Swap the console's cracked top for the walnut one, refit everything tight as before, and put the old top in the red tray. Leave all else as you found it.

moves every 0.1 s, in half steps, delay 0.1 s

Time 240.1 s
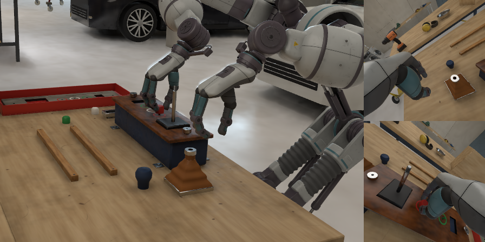C519 R489622647500600500412500453017t522539653i530578654m506576654e489524765 L524606548499600500588501547034t521470654i530415655m506415654e660571566

R500518500i499482494
R500520500
R500528500t504531488i500480493m500489495
R500534500t505535486i500478492m500488495
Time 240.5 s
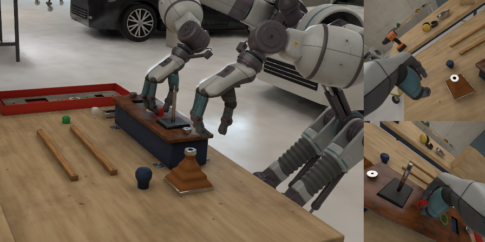C519 R489624647499600500412499453017t521539653i530578654m506576654e488526765 L524606549499600500588501547034t521470654i530415655m506415654e660571566

R500532500t505539483i499476491m501487495
hold
L497504497501500499500
hold
hold
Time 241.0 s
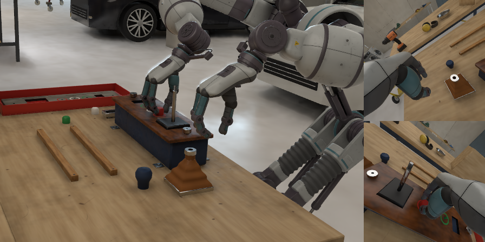C519 R489624647499600500412499453016t521540652i529577654m505576653e488526765 L524606549500600500588500547034t521470654i530415655m506415654e660571566

R499520501
R499510501e501498499
R499502501e503492500
R500494500
